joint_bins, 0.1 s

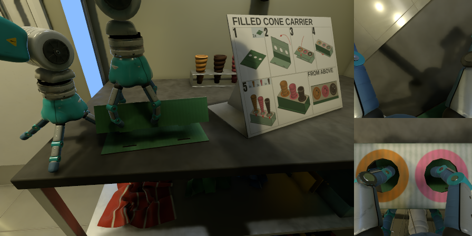R joints 100 38 -107 96 -81 59 47, 465 -123 71, 5 -2 -100, -90 -43 -3, 83, tips 0 -47 123, 46 0 123, 0 49 123, -49 0 123. L joints 86 8 -96 46 -85 70 35, 539 23 -6, 5 7 -100, 94 -34 2, 126, tips 0 105 99, 104 0 100, 0 -104 100, -106 0 98. Torso joints 429. Base. Head -30 32. Camera 152 -45 244, 74 -43 -52, -51 -86 0

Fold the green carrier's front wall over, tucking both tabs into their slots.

128 128 128 127 128 128 128 140 128 130 128 125 128 128 128 126 128 130 128 128 128 128 128 128 128 128 128 255 128 128 128 128 128 128 128 128 128 128 128 128 128 128 128 128 128 128
